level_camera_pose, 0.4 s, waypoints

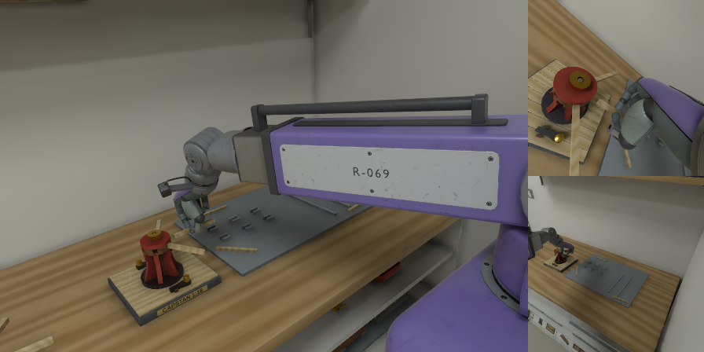R -184 407 715, 4 100 -5, -57 6 82, 0, tips 18 38 104, 20 57 103, 7 32 71, -8 29 64, -17 31 56. Base. Camera 498, -3 37 93, 100 7 0
R454602429504600495443506582000t500500500i500500500m500500500r500500500l500500500 B500500500

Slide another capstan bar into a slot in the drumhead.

R452602428505600494441508580000t501503498i500497499m500500501r500500498l501500501
